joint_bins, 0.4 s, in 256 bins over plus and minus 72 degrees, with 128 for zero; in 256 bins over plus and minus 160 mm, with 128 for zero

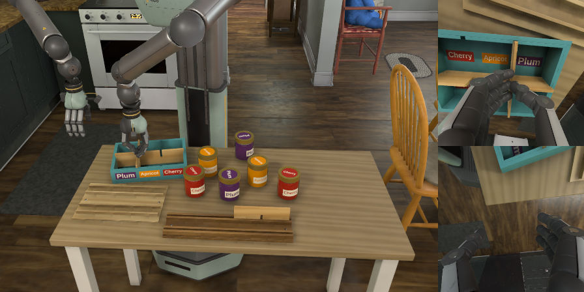R joints 79 54 -113 116 -63 -19 133, 396 -268 937, 1 0 -100, 97 25 1, 91, tips 0 -55 145, 23 54 146, 0 53 147, -23 54 147. L joints 80 -2 -124 88 -56 -9 -62, 406 -34 882, 0 0 -100, 46 -89 0, 0, tips 0 6 144, 23 -3 146, 0 -5 147, -23 -3 145. Torso joints 912. Base. Camera 1441 691 1703, -78 -31 -55, -36 93 -2

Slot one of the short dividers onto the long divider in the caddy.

128 128 128 129 128 128 129 185 128 128 128 128 128 128 128 128 128 128 128 128 135 136 132 140 123 129 135 1 128 135 129 128 122 129 128 120 129 128 121 129 128 128 128 128
